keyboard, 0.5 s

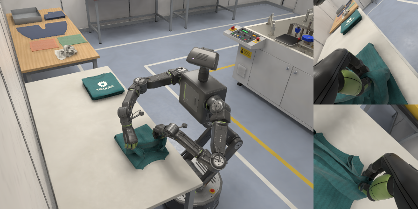R -124 1162 1193, -10 98 17, 45 19 -87, 0, tips 17 39 124, 21 57 126, 6 53 126, -13 47 121, -28 49 110. L 51 1162 1274, -9 98 17, 46 19 -87, 0, tips 16 -43 122, 21 -56 126, 3 -53 125, -13 -48 122, -28 -49 109. Base. Camera 1274, 1 58 81, 100 -2 0

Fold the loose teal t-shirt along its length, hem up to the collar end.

R> a24 r38 w50 k1 x1 L> a28 r38 w51 k1 l1
